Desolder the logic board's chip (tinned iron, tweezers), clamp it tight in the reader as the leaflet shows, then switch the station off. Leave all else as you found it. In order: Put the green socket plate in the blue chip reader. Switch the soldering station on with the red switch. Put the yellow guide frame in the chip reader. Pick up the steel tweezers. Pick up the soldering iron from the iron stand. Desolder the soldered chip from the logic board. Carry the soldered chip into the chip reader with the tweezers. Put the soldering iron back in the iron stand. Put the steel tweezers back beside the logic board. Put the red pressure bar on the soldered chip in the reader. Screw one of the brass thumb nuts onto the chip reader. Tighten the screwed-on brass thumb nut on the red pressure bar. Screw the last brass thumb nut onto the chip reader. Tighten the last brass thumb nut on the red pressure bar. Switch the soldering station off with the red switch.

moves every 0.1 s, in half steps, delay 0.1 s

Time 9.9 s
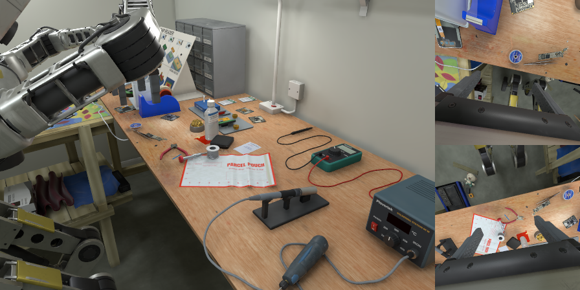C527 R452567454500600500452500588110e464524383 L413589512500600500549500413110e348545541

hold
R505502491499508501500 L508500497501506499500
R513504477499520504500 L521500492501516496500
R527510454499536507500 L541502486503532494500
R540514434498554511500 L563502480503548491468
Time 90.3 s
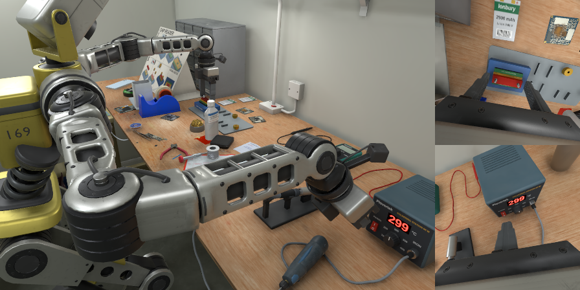C527 R565601365560577521533500406000e466559323 L488603554499600499549499413074e416552552

L536466465500440500500
L545482455501426499500
L549494450500420500500
L551500452500416500500
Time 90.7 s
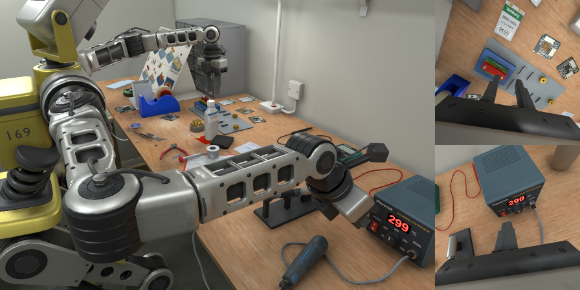C527 R565600365560577521533500406000e466559323 L495596547500600499580499440034e423549547

L551504452501416501500e549494453
L549508450501416501500e549494450
L547518453501416499500e542502455
L541532459501418499500
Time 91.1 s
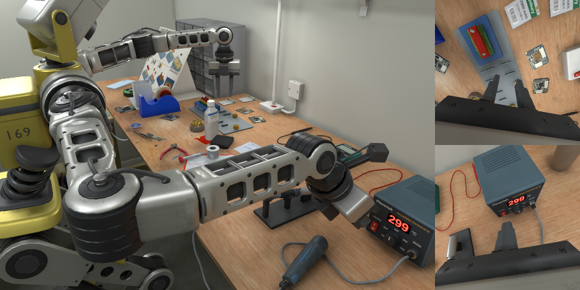C527 R565600365560577521533500406000e466559323 L506596537500600500600500499034e434548537

L532534469500430500500
L522528479500448500500
L511518491500472500500
hold
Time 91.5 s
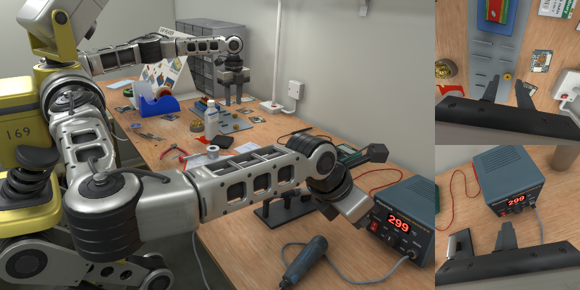C527 R565601365560577521533500406000e466559323 L513603530499600500588501548034e441551529

L500500500
L500500500501500499500
hold
hold
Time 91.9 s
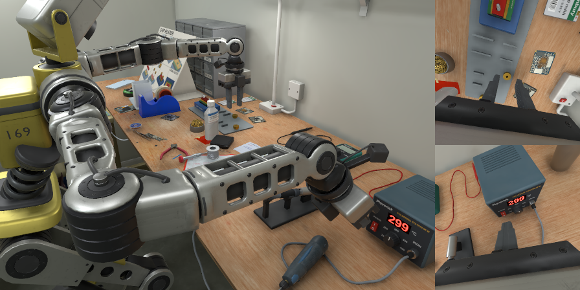C527 R565601365560577521533500406000e466559323 L513603529500600500586500552034e441552529

hold
L500512500500500500497
L500524500
L500534500
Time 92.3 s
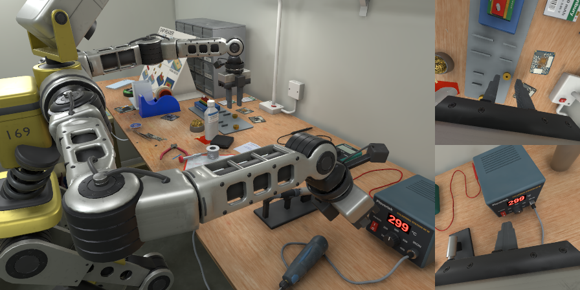C527 R565601365560577521533500406000e466559323 L513604529500600500585500552031e441552529

L500536500
L500528500
L500516500
L500506500
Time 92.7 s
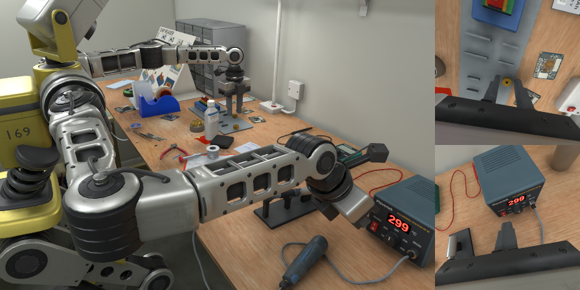C527 R565601365560577521533500406000e466559323 L513611529500600500586500552031e441556529

hold
hold
hold
L500500500497500500484
hold
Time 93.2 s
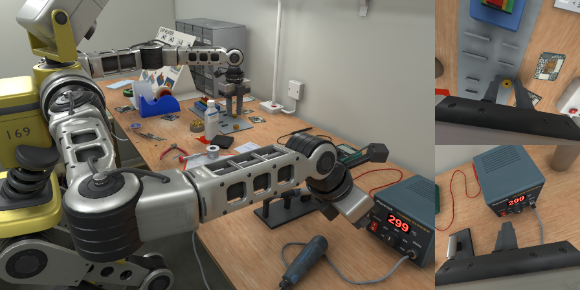C527 R565601365560577521533500406000e466559323 L513612529500600500585500552031e441556529

L500500500500500500500
hold
hold
L500500500500502500496
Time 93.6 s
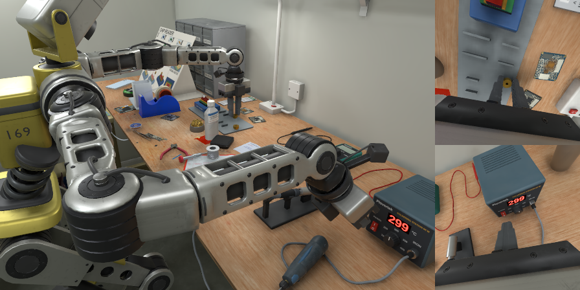C527 R565601365560577521533500406000e466559323 L513612529500600500585500552019e441556529

hold
L500500500500500500500
hold
L500494500
L500484500
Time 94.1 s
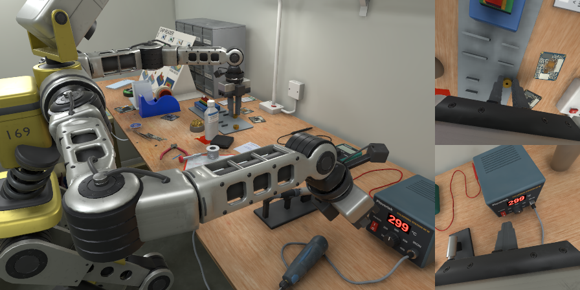C527 R565601365560577521533500406000e466559323 L513612529500600500586500551019e441556529

L496464504500494500500
L488440513500486500500
L471428531500476500500e477458530
L453430547500468500500e454460550
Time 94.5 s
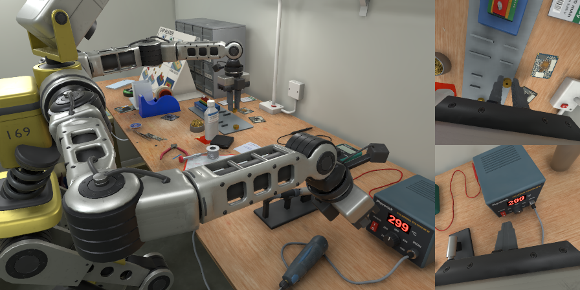C527 R565601365560577521533500406000e466559323 L512605530500600500583500556019e440553531

L438448563500462500500e440472561
L430472572499462501500e430488563
L423490576499462501500e426496562
L422498578499464501500e424498555
